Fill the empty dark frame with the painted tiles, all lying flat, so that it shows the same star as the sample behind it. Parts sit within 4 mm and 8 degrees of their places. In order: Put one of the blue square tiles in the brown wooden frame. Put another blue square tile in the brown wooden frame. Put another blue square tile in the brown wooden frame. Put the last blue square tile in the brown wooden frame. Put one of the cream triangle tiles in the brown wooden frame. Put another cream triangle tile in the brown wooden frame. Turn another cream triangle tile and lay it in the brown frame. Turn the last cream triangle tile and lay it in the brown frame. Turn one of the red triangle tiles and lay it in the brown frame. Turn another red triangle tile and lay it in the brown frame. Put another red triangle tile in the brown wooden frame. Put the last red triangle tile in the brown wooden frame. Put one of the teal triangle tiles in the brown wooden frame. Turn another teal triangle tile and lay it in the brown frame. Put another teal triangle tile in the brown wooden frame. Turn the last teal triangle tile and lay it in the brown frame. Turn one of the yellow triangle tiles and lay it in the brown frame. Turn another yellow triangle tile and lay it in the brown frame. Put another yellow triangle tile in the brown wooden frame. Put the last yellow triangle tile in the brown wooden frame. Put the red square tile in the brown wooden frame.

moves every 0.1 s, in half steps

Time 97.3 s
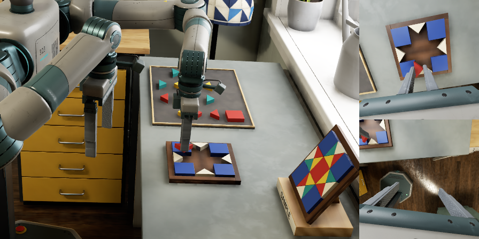C529 R466688560500600500484500401128e420652497 L521730628500600500504500400026e520657713

hold
hold
hold
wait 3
L497498505
hold
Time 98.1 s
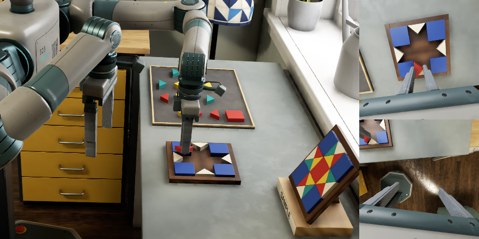C529 R466688560500600500484500401128e420653497 L521731627500600500506500400026e520657712

hold
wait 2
L501504503
L501510503500502500500
L501516503
L501518503
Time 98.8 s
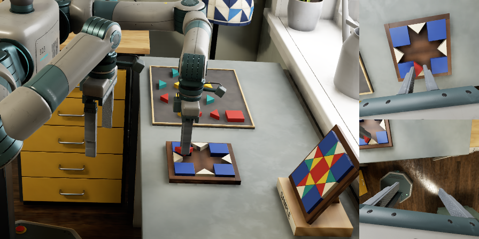C529 R466688560500600500484500401128e420653497 L522733627500600500506500400026e520658712

L496516502
L493512503
L491508504
L491504504
hold
